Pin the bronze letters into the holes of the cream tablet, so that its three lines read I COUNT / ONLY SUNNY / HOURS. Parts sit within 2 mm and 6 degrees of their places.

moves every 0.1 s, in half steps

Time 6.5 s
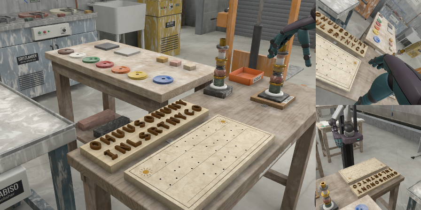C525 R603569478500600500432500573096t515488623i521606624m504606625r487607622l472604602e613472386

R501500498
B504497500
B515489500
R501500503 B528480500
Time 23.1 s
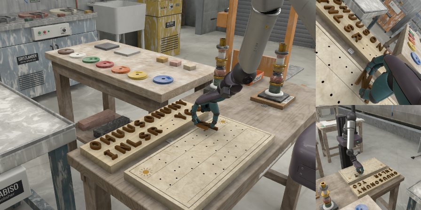C525 R546636496500600500412500548042t515517624i524576625m506572625r490542557l478542551e575504451

hold
R504500497
hold
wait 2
R501500498500504500500
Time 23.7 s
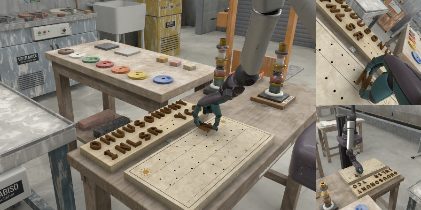C525 R548637495500600500412500548042t515517624i524576625m506572625r490542557l478542551e575504451

R498504499500508500500
R499508497500510500500
R501512498500508500500
R503512499
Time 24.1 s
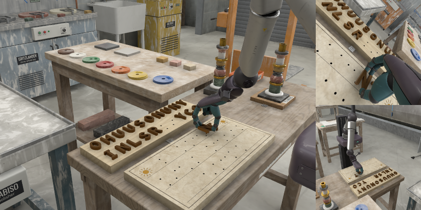C525 R547638495500600500415500552042t515517624i524576625m506572625r490542557l478542551e574505451

R503514499
R501512498
R501512498
R501512498
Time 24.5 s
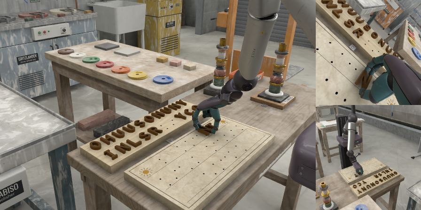C525 R547641495500600500415500553042t515517624i524576625m506572625r490542557l478542551e573507452

R503512499
hold
hold
R501498498
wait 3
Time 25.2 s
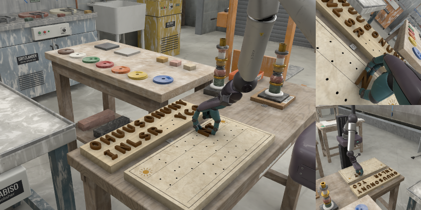C525 R547642495500600500415500553042t515517624i524576625m506572625r490542557l478542551e572508452

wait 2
R502498501t500506499i499497500m500497499
Rt500499500i500499500m500499500
Rt500498500i500502500m500502500
R501494498t500496500i500504500m500505500
R501482498t500495500i500507500m500510500r500500502l500499501
R501468498t500497500i500504500m500508500r500499504l500500503
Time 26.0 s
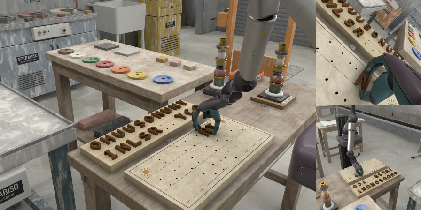C525 R547641495500600500415500553051t515512624i524580625m506578625r490542557l478542552e573507452

R500468500t500499500m500504500l500499504
R494476499r501497504
R473486499500502500500t500501500r500498504l501497504
R447490501500504500500l501498503
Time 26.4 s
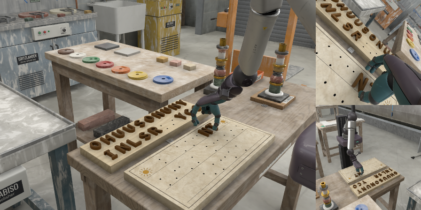C525 R546637495500600500415500553055t515512624i524581625m506582625r490539562l478540556e574504450

R417492503500506500500r500500502l501499503
R396496504500508500500r500500502
R384498502500508500500r500501501
R381498503502508501500r500501501l500500501e463522489
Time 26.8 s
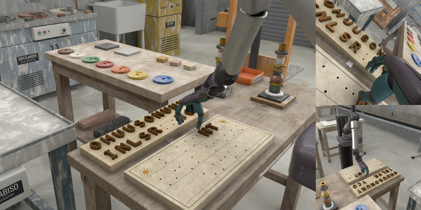C525 R530636496500600500417500556055t515512624i524581625m506582625r490539565l479539559e568505447

R378498503502508501500r500501501e469524495
R380496504501510503500e472528501
R380498504499510502500e477534508
R380498504500508500500
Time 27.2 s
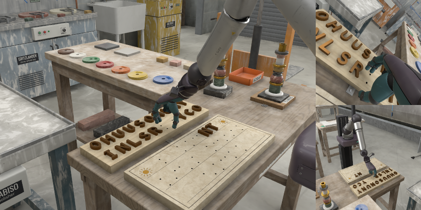C525 R509636497500600500420500561055t515512624i524581625m506582625r490540566l479539560e563510447

R379498506500508500500
R383496508502508501500e491554534
R392496506501508503500
R408500503502508501500
